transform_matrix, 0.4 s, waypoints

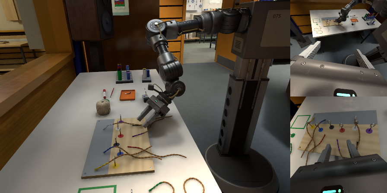R 417 -682 60, 36 -68 -63, -89 -46 0, 50. L 540 60 457, -21 -82 -53, -96 28 -7, 110. Camera 1092 -618 492, -91 -7 -42, -6 100 -2
right matrix: 0.291 -0.886 0.362 0.417 -0.563 -0.464 -0.684 -0.682 0.774 -0.005 -0.633 0.060; gripper: 0.050
left matrix: -0.207 -0.956 -0.206 0.540 -0.497 0.285 -0.820 0.060 0.843 -0.067 -0.534 0.457; gripper: 0.110

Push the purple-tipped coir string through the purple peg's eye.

right matrix: 0.294 -0.879 0.375 0.419 -0.557 -0.476 -0.680 -0.669 0.776 -0.009 -0.630 0.056
left matrix: -0.207 -0.956 -0.206 0.540 -0.497 0.284 -0.820 0.059 0.843 -0.067 -0.534 0.457
